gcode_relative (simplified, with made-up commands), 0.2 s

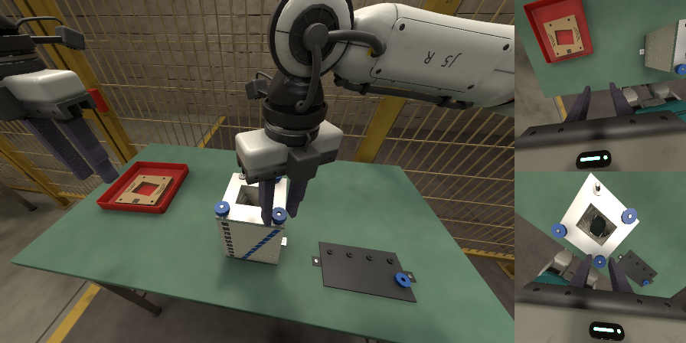R 344 -35 208, 0 0 -100, 38 -92 0, 40. L 388 307 262, 0 0 -100, -14 -99 0, 46. Base. Head 1 41. Camera 154 2 473, 76 1 -65, 2 -100 0

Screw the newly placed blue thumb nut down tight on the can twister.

T1 G91 G1 X0.0 Y0.3 Z-0.8 A0.1 B0.0 C25.3 S40.2
